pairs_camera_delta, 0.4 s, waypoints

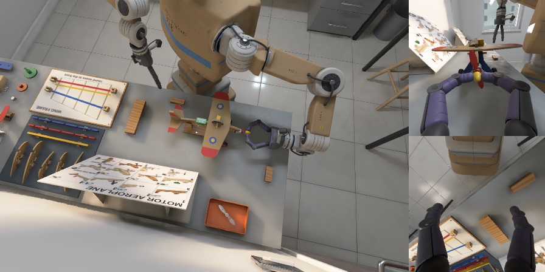R -229 -261 927, 0 35 94, 60 75 -27, 126, tips 0 -74 146, 0 74 147. L 160 -14 864, -98 -20 8, 22 -91 34, 10, tips 0 14 129, 0 -12 130. Base. Camera 880, 0 -35 -94

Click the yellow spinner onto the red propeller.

L: position x=-6 y=-1 z=+0 rotation rx=+0.1 ry=+0.1 rz=+0.2 grip=-10 thumb thumb_x=+0 thumb_y=-5 thumb_z=-3 index index_x=+0 index_y=+7 index_z=-3 | base forward=+0 left=+0 turn_left=+0.0
